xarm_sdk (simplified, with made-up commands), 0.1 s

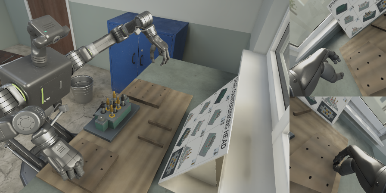R 542 -307 49, 0 0 -100, 100 -3 0, 8, tips 15 33 125, 24 54 126, 7 58 126, -10 40 66, -22 39 60. L 564 345 164, 0 0 -100, -100 4 0, 37, tips 15 -21 124, 24 -72 125, 6 -73 125, -10 -40 66, -21 -39 60. Base. Camera 875 -550 633, -31 74 -60, 91 42 5
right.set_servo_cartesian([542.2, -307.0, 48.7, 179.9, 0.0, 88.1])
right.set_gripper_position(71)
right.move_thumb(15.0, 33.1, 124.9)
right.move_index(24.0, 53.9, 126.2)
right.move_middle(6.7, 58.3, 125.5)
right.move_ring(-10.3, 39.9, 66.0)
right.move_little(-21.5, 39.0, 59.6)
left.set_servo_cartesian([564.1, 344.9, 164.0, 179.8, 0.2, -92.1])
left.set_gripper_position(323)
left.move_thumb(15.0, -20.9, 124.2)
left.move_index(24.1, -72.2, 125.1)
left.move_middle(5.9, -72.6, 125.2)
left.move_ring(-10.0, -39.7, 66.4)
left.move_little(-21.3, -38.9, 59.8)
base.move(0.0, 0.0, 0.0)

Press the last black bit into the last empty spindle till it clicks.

right.set_servo_cartesian([542.2, -306.8, 49.6, 179.9, 0.0, 88.1])
right.set_gripper_position(0)
right.move_thumb(16.0, 47.1, 121.8)
right.move_index(23.0, 52.9, 124.2)
right.move_middle(5.7, 51.3, 123.5)
right.move_ring(-10.3, 40.9, 64.0)
right.move_little(-20.5, 39.0, 57.6)
left.set_servo_cartesian([563.8, 344.8, 164.3, 179.8, 0.2, -92.1])
left.set_gripper_position(322)
left.move_thumb(15.6, -21.0, 124.2)
left.move_index(24.3, -72.3, 125.8)
left.move_middle(5.3, -71.9, 125.5)
left.move_ring(-10.0, -39.4, 65.9)
left.move_little(-20.9, -39.2, 59.1)
base.move(-0.1, -0.1, 0.0)
